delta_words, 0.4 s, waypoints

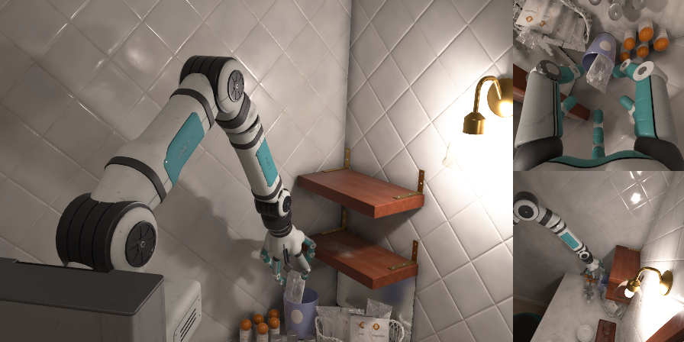R 97 660 1407, 22 87 44, -64 -21 74, 78, tips 0 -47 146, 45 -15 146, 28 38 146, -28 38 146, -45 -15 146. Camera 1750, 0 27 96, 100 -1 0

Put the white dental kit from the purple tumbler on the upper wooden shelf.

R right 1 down 3 away 2 tipaway 0 open 1t500500500i500500500m500500500r500500500l500500500
